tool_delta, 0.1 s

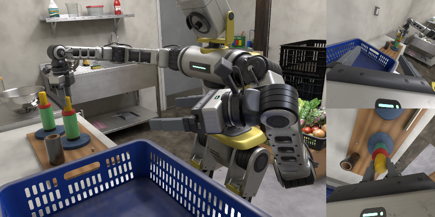R -432 316 1067, 0 100 0, 22 0 97, 31. L 2 188 513, -88 16 45, 45 -5 89, 110. Base. Camera 522, -2 33 94, 100 6 0

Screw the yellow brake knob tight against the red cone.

R501500500500500555494 L500500500 B500500500
